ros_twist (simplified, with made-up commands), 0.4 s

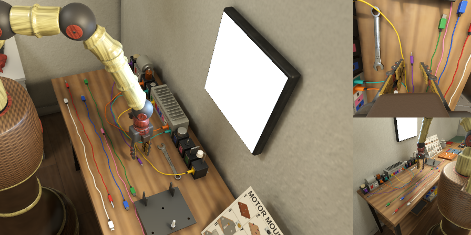R 564 -230 65, 0 0 -100, -99 -16 0, 46. Base. Camera 199 -1050 1290, 37 57 -73, 90 -42 12

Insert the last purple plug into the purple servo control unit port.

twist: {linear: {x: 0.003, y: 0.017, z: -0.080}, angular: {x: 0.00, y: 0.00, z: -0.02}}
gripper: {position: 0.021}
cmd_vel: {linear: {x: 0.000, y: 0.000}, angular: {z: 0.000}}
